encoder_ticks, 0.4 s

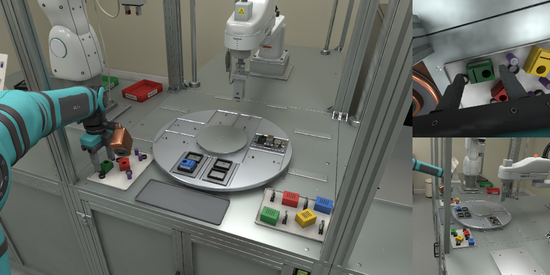R joints -3 12 99 0 69 114, 757 32 38, 0 0 -100, 93 -37 0, 58. Base. Camera -47 -308 647, 84 0 -54, 0 -100 0
2018,2179,3172,2047,2836,3351,58,0,0,2048

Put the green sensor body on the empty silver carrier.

2017,2183,3181,2047,2824,3351,58,0,0,2048
